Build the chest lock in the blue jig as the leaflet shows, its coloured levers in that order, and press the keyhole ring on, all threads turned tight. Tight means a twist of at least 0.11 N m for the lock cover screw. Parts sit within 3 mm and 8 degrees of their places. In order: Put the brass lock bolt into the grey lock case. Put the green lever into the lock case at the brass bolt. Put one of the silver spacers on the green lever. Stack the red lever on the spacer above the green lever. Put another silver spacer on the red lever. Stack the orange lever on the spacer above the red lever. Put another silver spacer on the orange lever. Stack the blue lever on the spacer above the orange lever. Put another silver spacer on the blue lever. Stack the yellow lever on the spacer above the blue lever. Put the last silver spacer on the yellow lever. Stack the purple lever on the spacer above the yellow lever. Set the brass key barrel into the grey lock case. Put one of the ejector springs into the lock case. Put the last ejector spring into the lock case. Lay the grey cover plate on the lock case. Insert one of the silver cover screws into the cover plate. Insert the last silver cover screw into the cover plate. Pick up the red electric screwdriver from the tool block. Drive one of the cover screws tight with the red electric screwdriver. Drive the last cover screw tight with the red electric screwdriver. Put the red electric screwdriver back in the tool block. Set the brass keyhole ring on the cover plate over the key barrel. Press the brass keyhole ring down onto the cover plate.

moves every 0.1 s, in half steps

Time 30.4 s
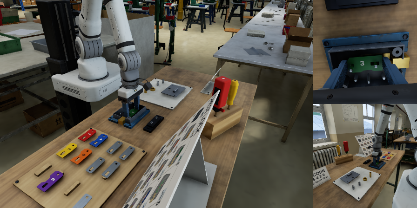C531 R471623429500600500450500413064e442483466

hold
R500502500
hold
R500500500500500500510
R500500500500500500505
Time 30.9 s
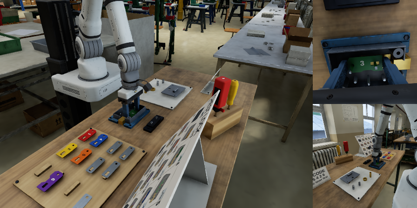C531 R471624429500600500450500413064e442483466

hold
hold
hold
hold
R500468500
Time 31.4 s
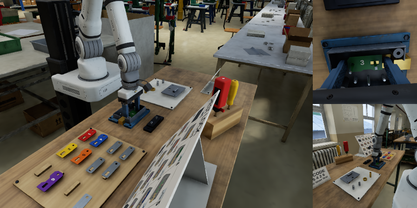C531 R471623429500600500450500413069e442483466

R499440496
R496428475
R491444451
R488468416
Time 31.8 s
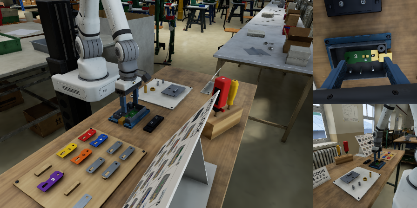C531 R470611423501600500450500413069e436479471

R485488394499500502500
R482498382
R483500380
R482500382
